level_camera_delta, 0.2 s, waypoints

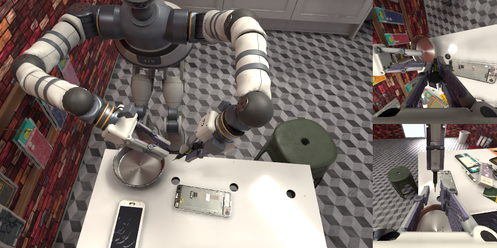R -54 613 366, 82 53 -21, -24 -2 -97, 24. L 17 595 348, -52 85 11, 82 53 -22, 11. Camera 745, 2 81 59, 100 -2 0

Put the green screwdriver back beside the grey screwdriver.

R506503499 L500500500500500500490
